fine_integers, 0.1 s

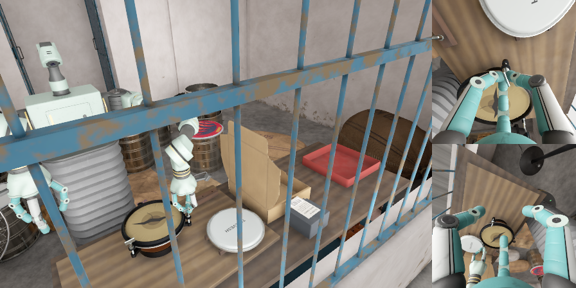R 611 -163 366, 0 0 -100, -99 11 0, 74, tips 0 -45 146, 39 22 147, -39 22 147. L 592 239 160, 0 0 -100, 97 25 0, 0, tips 0 12 146, 5 -3 146, -5 -5 146. Base. Camera 1303 -79 822, -74 49 -46, 57 82 -6
61135,-16292,36594,20975,-23377,80,7357,0,-4487,14635,3879,2229,14667,-3879,2232,14667,59215,23902,15982,19212,24843,-45,23,0,1178,14611,480,-253,14593,-515,-495,14592,0,0,0

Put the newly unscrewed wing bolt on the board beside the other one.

61131,-16283,36591,20975,-23376,64,7407,0,-4459,14643,3878,2288,14672,-3876,2289,14673,59259,23823,16052,16566,26678,-48,1894,0,-889,13368,-1956,1154,12629,1778,1046,12600,4,7,3
